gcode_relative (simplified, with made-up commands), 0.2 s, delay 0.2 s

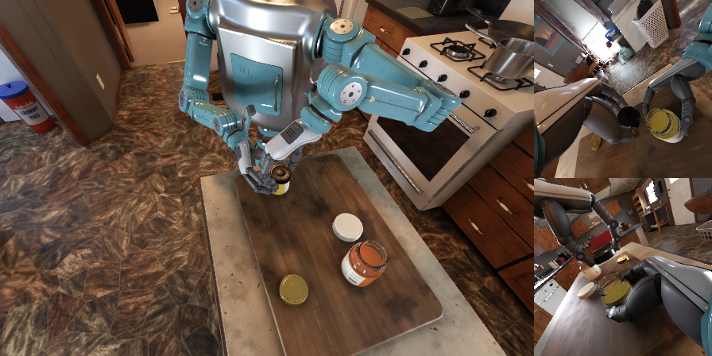R 442 242 64, -16 93 -34, 99 17 0, 52, tips 15 13 125, 21 80 125, 4 80 125. L 482 265 142, 1 1 -100, -84 54 0, 42, tips 15 -17 124, 21 -74 125, 4 -74 125. Camera 818 404 576, -55 -28 -79, -48 88 2

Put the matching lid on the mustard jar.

T1 G91 G1 X0.0 Y0.0 Z0.0 A0.0 B0.0 C0.0 S36.6
T2 G91 G1 X-8.7 Y-4.3 Z-9.0 A0.0 B-0.1 C4.2 S27.3
